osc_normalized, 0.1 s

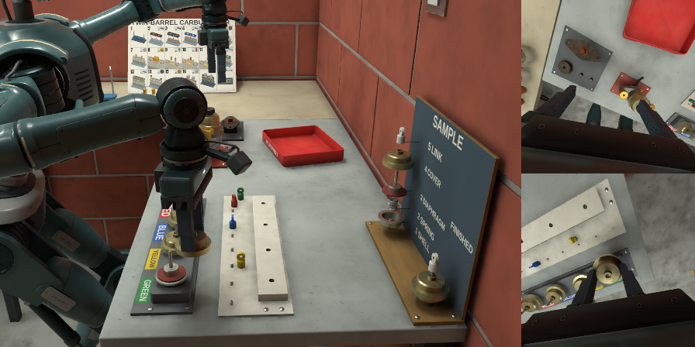R 279 -537 109, 2 1 -100, -43 -90 -1, 41. L 466 120 205, 0 0 -100, 0 -100 0, 110. Base. Camera 186 -1189 504, 27 87 -41, 96 -29 0

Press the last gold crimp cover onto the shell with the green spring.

[-0.009, 0.001, 0.000, 0.000, 0.000, 0.000, 0.42, 0.000, 0.000, 0.000, 0.000, 0.000, 0.000, -1.00, 0.000, 0.000, 0.000]
